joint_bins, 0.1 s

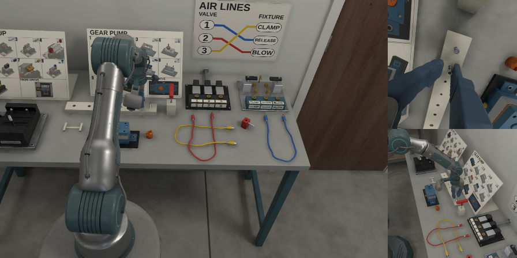R joints -13 51 80 0 49 -94, 664 149 899, 0 0 -100, -95 -30 0, 19. Torso joints 214. Camera -329 -312 1928, 66 14 -73, 27 -96 6

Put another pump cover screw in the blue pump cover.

128 128 128 128 128 128 55 128
